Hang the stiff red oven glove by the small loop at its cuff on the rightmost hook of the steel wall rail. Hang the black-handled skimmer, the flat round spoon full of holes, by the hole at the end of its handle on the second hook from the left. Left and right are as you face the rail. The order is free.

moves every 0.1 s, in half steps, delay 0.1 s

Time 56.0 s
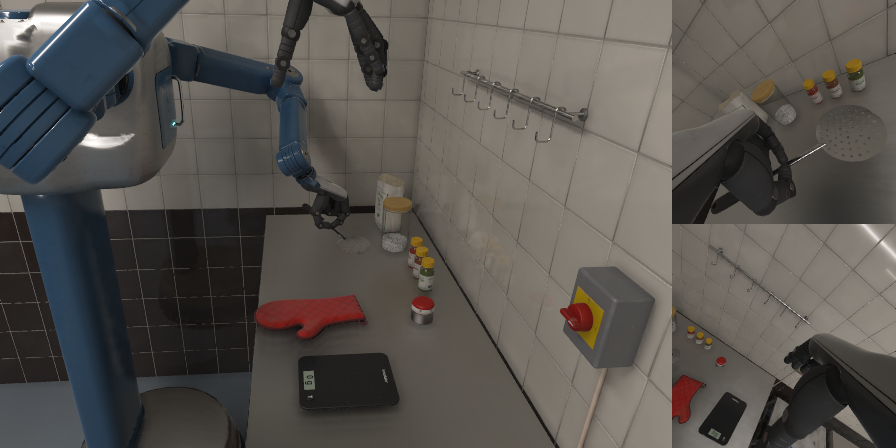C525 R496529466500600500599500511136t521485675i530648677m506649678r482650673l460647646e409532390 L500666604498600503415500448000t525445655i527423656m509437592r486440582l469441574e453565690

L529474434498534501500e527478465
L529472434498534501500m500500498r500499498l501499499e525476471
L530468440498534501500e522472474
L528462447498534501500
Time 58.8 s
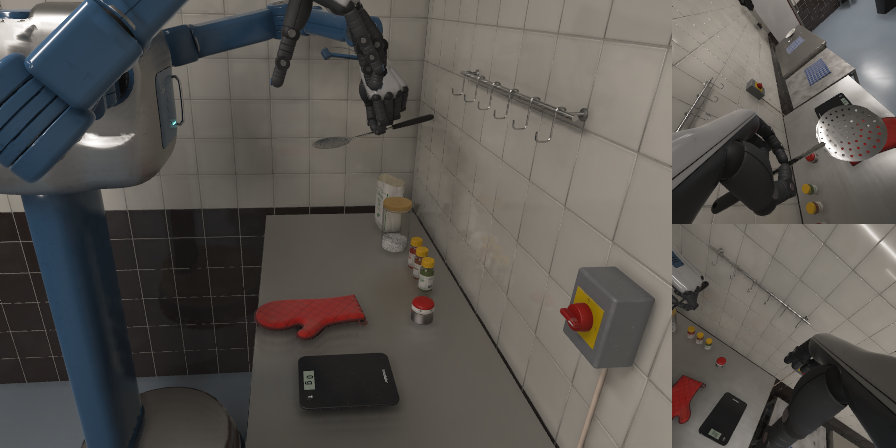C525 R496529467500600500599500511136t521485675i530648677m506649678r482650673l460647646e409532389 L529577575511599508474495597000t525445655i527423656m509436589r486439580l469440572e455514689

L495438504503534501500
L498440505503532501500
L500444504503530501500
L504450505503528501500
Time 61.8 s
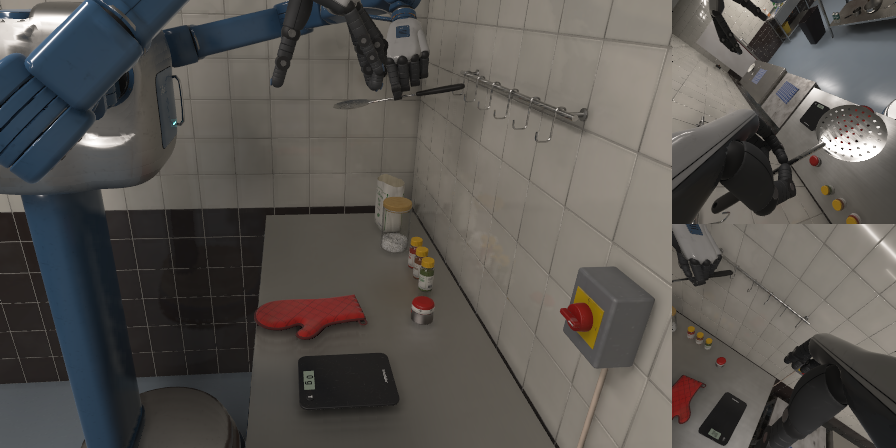C525 R496529466500600500599500511136t521485675i530648677m506649678r482650673l460647646e409532389 L544558578516598510512488599000t525445655i527423656m509436589r486439580l469440572e463513674

L514502507506498498500e506494478
L507500506t502490495i501510494
L502498504
hold
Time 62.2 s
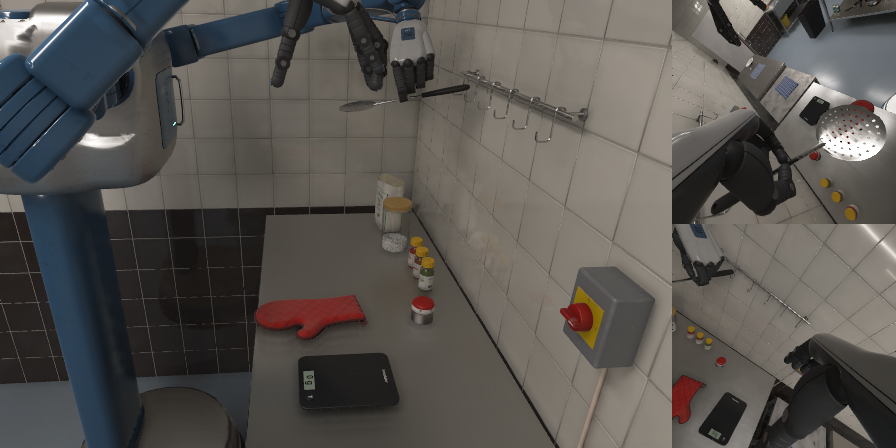C525 R496529466500600500599500511136t521485675i530648677m506649678r482650673l460647646e409532389 L547559579516598513511486598000t525445655i526423656m509436589r486439580l469440572e463511672

L497498503499498498500
hold
hold
L496496502
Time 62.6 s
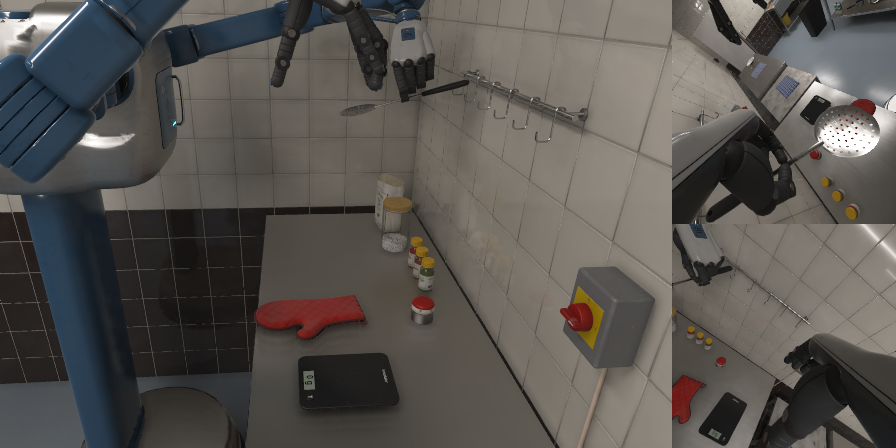C525 R496529467500600500599500511136t521485675i530648677m506649678r482650673l460647646e409532389 L547559579517598513510486598000t525445655i526423656m509436589r486439580l469440572e463511673

L497498499
L498502494
L499504492
L499504492
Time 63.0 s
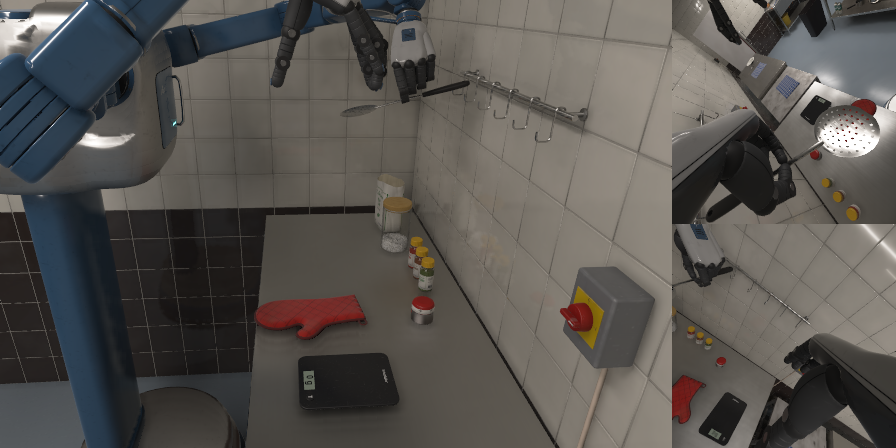C525 R496529467500600500599500511136t521485675i530648677m506649678r482650673l460647646e409532389 L547560578517598513510486598000t525445655i526423656m509436589r486439580l469440572e464512672

L499506492
L498506496
L497506499
L498504501
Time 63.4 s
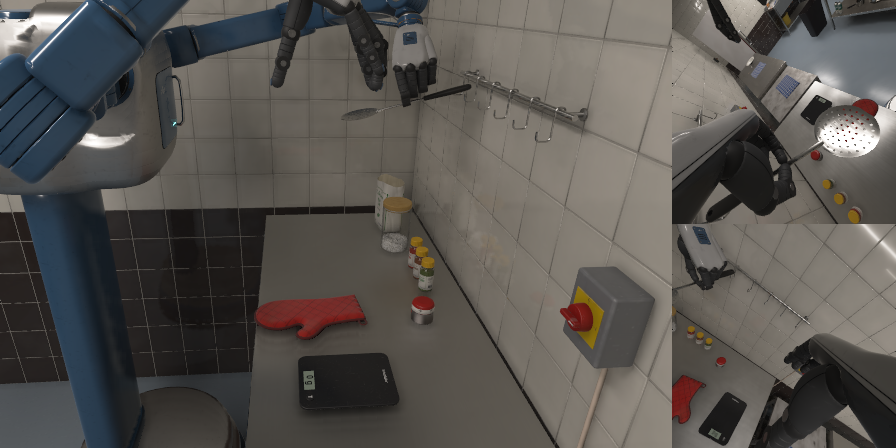C525 R496529466500600500599500511136t521485675i530648677m506649678r482650673l460647646e409532389 L548562576516598513510486598000t525445655i526423656m509436589r486439580l469440572e465513671

hold
hold
hold
L495498504500502500500
L495500504
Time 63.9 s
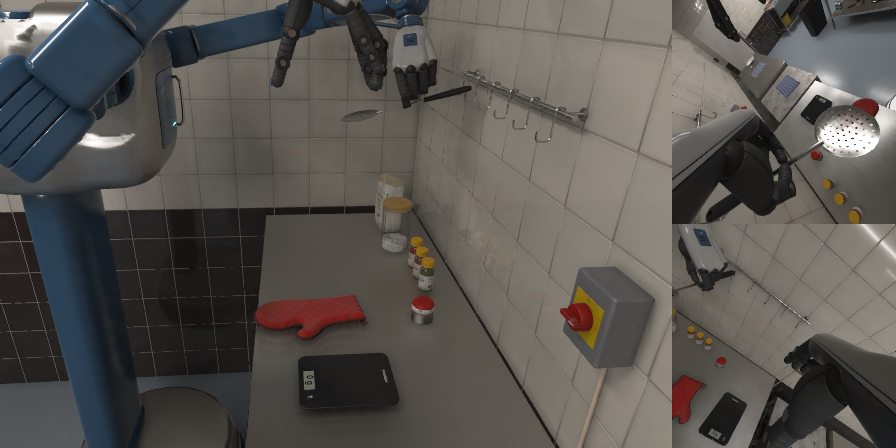C525 R496529467500600500599500511136t521485675i530648677m506649678r482650673l460647646e409532389 L548563576517598513510486598000t525445655i526423656m509436589r486439580l469440572e465513670

L495504504
L497506503
L497510503
L497510503
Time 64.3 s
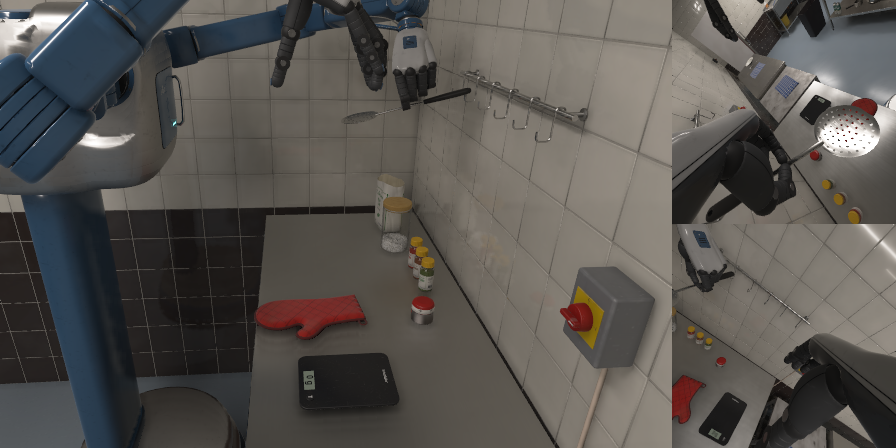C525 R496529467500600500599500511136t521485675i530648677m506649678r482650673l460647646e409532389 L548565576516598512511486598000t525445655i526423656m509436589r486439580l469440572e465514671

L495510504
L494508502
L496506502
L496504502
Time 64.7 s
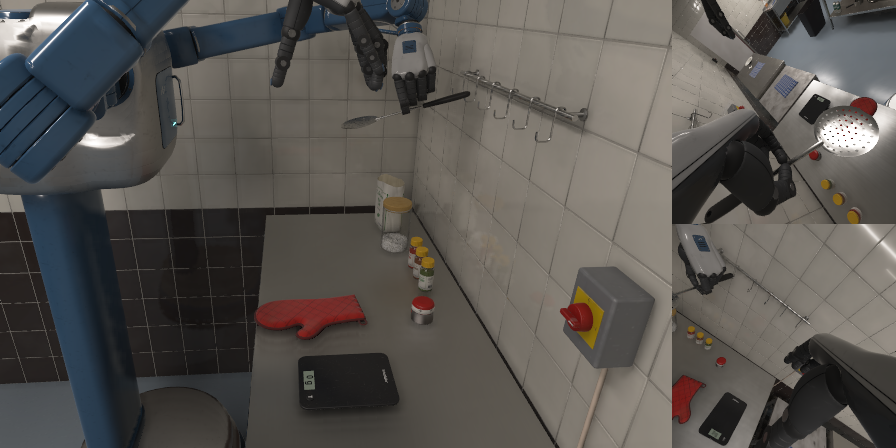C525 R496529467500600500599500511136t521485675i530648677m506649678r482650673l460647646e409532389 L548567576516598513511486598000t525445655i526423656m509436589r486439580l469440572e465516671

hold
hold
hold
L497502503501500497500e504500490
L499508503501500493500e499498498
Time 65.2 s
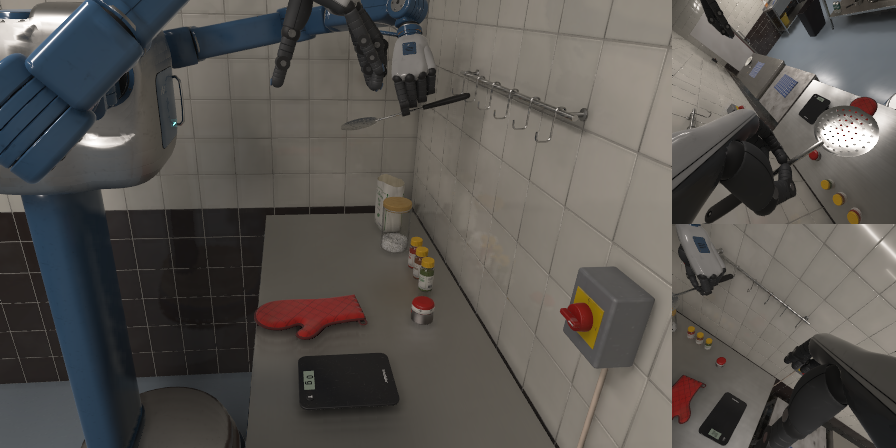C525 R496529467500600500599500511136t521485675i530648677m506649678r482650673l460647646e409532389 L548568576517598513511485598000t525445655i526423656m509436589r486439580l469440572e465516671

L503518501500500485500
L506528500502500478500
L512536502502498473500
L513538501501498471500
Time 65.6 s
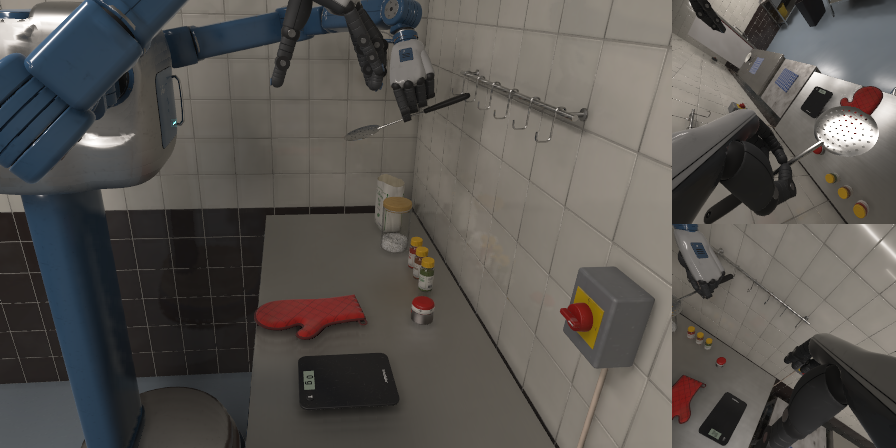C525 R496529467500600500599500511136t521485675i530648677m506649678r482650673l460647646e409532389 L550573576529595515508482598000t526445655i526423656m509436589r486439580l469440572e463516675

L516538502501498470500
L517538500500498468500e492508518
L520536501498500468500
L520532501499500470500
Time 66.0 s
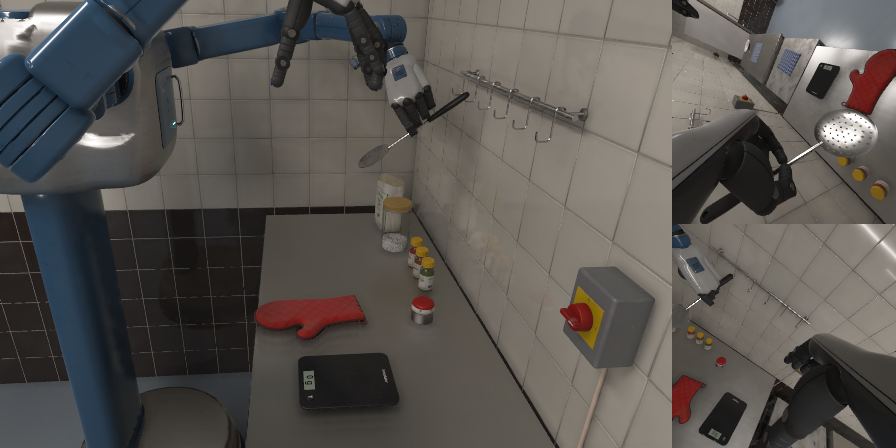C525 R496529467500600500599500511136t521485675i530648677m506649678r482650673l460647646e409532389 L556581576549585517502480598000t526445655i526423656m509436589r486439580l469440572e461518680

L525536503501498470500t500490496
L526534500501498470500
L526534500499500470500
L536540505499500470500t500489495i502508496
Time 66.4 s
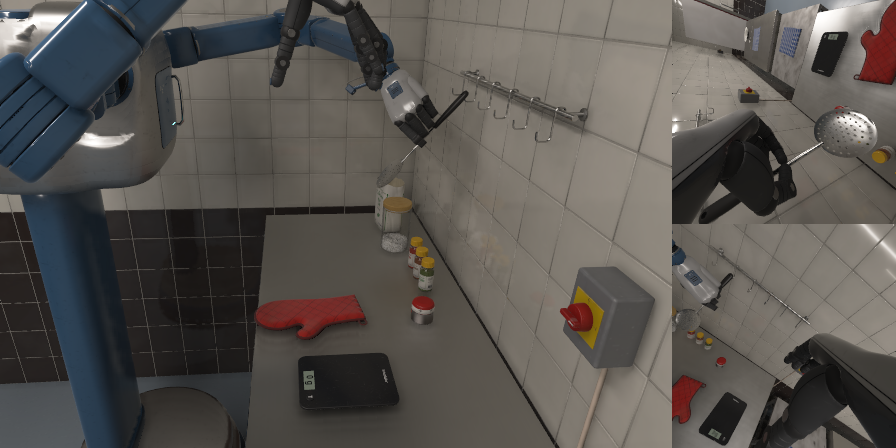C525 R495529467500600500599500511136t521485675i530648677m506649678r482650673l460647646e409532389 L562586575568571518495480598000t526446654i527424655m509436589r486439580l469440572e460521683

L552548505499498470500t499489497i501507498e510552494
L566556503501498470500t499491499i500505500m500500501r500501500e511566491
L581562502501498470500t498493502i499501502m500501503r500501502l501501502e513586488
Re500500500 L586562499498498468500t499496503m500501505r500502504l501502504e510596487
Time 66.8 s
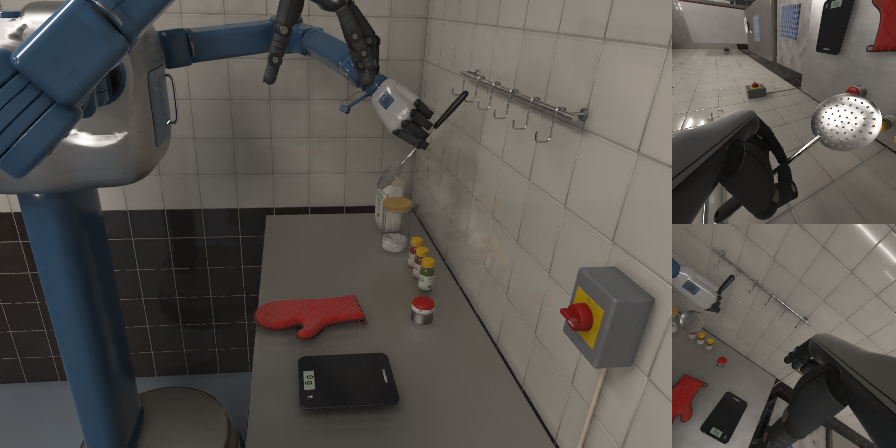C525 R493528467501600500599499511136t521484675i530648677m506649678r482650673l460647646e409532390 L567589575582554519489482598000t525443651i527426655m509436589r486439580l469440572e462533682

L560530499497498467500t500499501i500502499m500501506r500501504l501502504
L531508502497500467500t501498500
R466484507 L499490507498500475500t501497500i501504498
R468486507 L480486508t500496498i501505497
